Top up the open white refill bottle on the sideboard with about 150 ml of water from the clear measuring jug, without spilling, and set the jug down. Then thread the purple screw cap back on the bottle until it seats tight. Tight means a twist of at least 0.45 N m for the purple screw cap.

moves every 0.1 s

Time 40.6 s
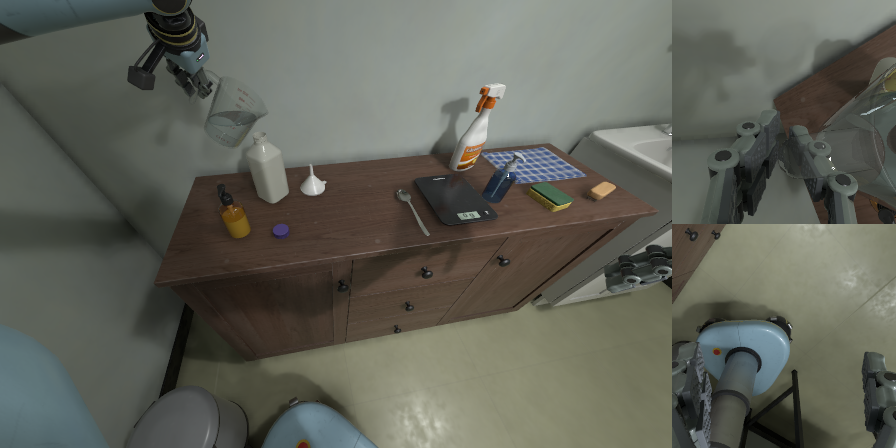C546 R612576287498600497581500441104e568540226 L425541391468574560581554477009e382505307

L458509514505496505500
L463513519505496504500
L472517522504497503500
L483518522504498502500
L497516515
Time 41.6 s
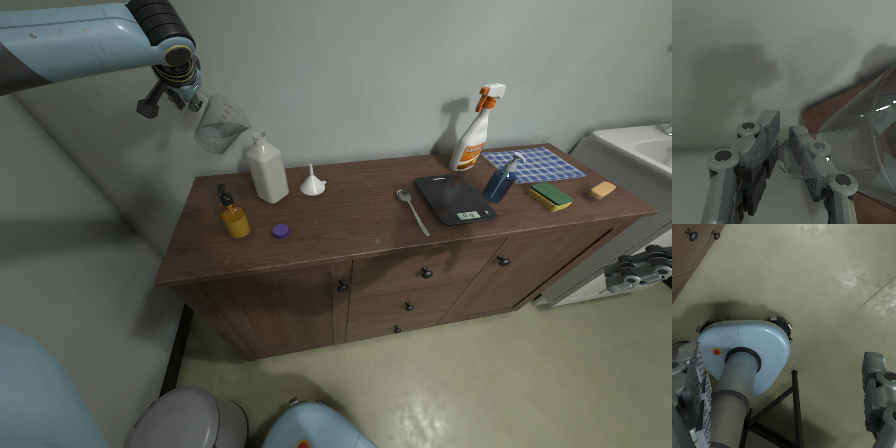C546 R612576287498600497581500441104e568540226 L412552403460566564578560486009e384512304

hold
L502498499
L503498498
hold
hold
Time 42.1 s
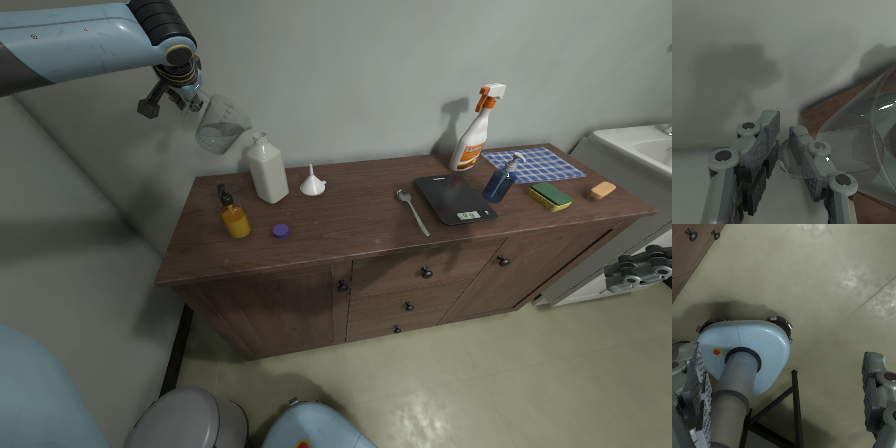C546 R612576287498600497581500441104e568540226 L413552402460566564578560486009e385512304

hold
hold
hold
hold
hold
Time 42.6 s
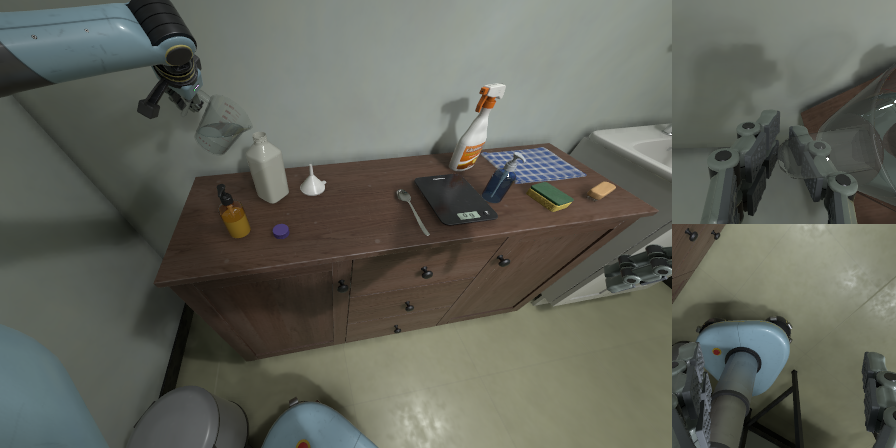C546 R612576287498600497581500441104e568540226 L413552402460566564578560486009e385512304

hold
hold
hold
hold
hold
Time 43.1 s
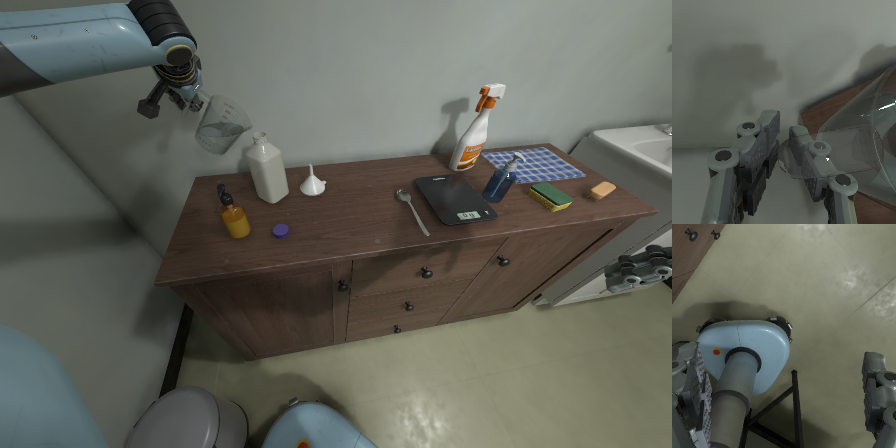C546 R612576287498600497581500441104e568540226 L413552402460566564578560486009e385512304

hold
hold
hold
hold
hold
